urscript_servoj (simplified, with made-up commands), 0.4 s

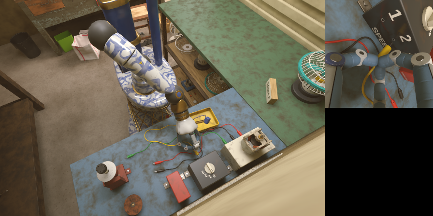R joints -117 -27 -101 132 -110 32 163, 559 22 45, 73 -3 -68, 30 -88 37, 1, tips 0 -9 133, 6 3 130, -8 6 133. Torso joints 403. Base. Camera 713 -155 775, -47 18 -86, 45 89 -7
servoj([-2.0398, -0.4773, -1.7594, 2.3102, -1.9117, 0.5581, 2.8382])
rq_move(253)
set_thumb([0.000, -0.009, 0.133])
set_index([0.006, 0.003, 0.130])
set_middle([-0.008, 0.006, 0.133])
set_torso([0.403])
set_base([0.000, 0.000, 0.0000])

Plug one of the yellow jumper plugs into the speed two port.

servoj([-2.0823, -0.5049, -1.7933, 2.2768, -1.9050, 0.5728, 2.8130])
rq_move(255)
set_thumb([0.000, -0.005, 0.130])
set_index([0.004, 0.002, 0.129])
set_middle([-0.002, 0.002, 0.128])
set_base([0.000, 0.000, -0.0006])
